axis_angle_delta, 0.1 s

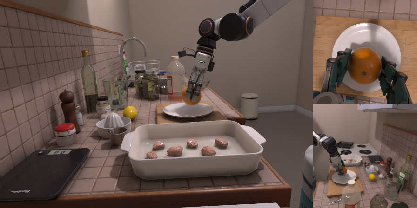R 435 -303 94, 33 9 -94, -11 -98 -14, 69. Camera 553 554 291, 2 -97 -25, -100 -1 -7

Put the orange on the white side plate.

position: 0.0 -0.1 -0.7; rotation: 0.12 0.38 -0.91 0.1; gripper: 6.3
